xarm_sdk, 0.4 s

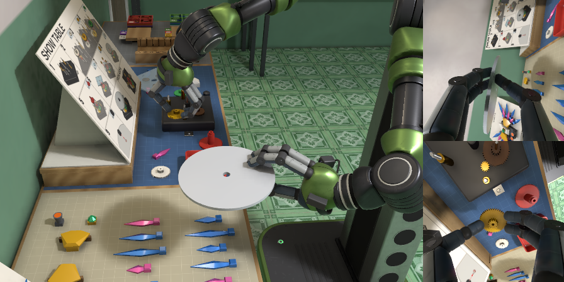R 518 -10 81, -1 -1 -100, -91 42 1, 30, tips 0 -23 129, 12 24 131, -12 24 131. L 384 336 177, 88 -45 17, 15 -8 -98, 0, tips 0 9 144, 12 -7 146, -12 -6 146. Base. Camera 528 928 625, -9 -83 -56, -100 9 2
right.set_servo_cartesian([518.4, -10.1, 80.7, 179.7, -0.5, -114.6])
right.set_gripper_position(202)
right.move_thumb(0.0, -23.0, 128.9)
right.move_index(11.5, 23.9, 131.1)
right.move_middle(-11.5, 24.2, 131.0)
left.set_servo_cartesian([384.1, 336.2, 176.6, -80.1, -0.2, -117.3])
left.set_gripper_position(0)
left.move_thumb(0.0, 8.7, 143.8)
left.move_index(11.5, -7.2, 145.5)
left.move_middle(-11.5, -6.4, 145.6)
base.move(0.0, 0.0, 0.0)

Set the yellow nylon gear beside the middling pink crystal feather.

right.set_servo_cartesian([522.4, -2.1, 11.7, 179.8, 0.1, -110.3])
right.set_gripper_position(101)
right.move_thumb(0.0, -14.8, 124.7)
right.move_index(11.5, 16.8, 128.1)
right.move_middle(-11.5, 16.5, 128.1)
left.set_servo_cartesian([384.1, 335.8, 177.0, -80.0, -0.1, -117.3])
left.move_thumb(0.0, -16.4, 129.7)
left.move_index(11.5, 19.5, 129.0)
left.move_middle(-11.5, 17.0, 132.1)
base.move(0.2, -0.2, 0.0)
